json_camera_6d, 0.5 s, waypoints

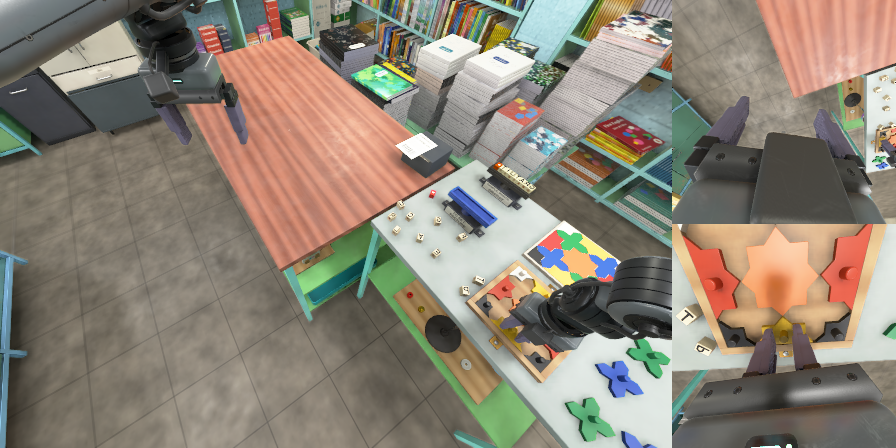R 399 236 548, 0 53 85, 64 65 -41, 26. L -221 -162 443, 0 53 85, 100 -1 1, 94. Base. Camera 1418, 0 -53 -85
{"right": {"position": [0.399, 0.236, 0.548], "rotation": [0.768, -0.544, 0.337, 0.640, 0.651, -0.408], "gripper": 0.026}, "left": {"position": [-0.221, -0.162, 0.443], "rotation": [-0.016, -0.849, 0.528, 1.000, -0.014, 0.008], "gripper": 0.094}, "base": [0.000, 0.000, 0.000]}

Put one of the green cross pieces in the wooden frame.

{"right": {"position": [0.399, 0.232, 0.536], "rotation": [0.768, -0.544, 0.338, 0.640, 0.650, -0.409], "gripper": 0.029}, "left": {"position": [-0.221, -0.162, 0.443], "rotation": [-0.016, -0.849, 0.529, 1.000, -0.014, 0.008], "gripper": 0.094}, "base": [0.000, 0.000, 0.000]}
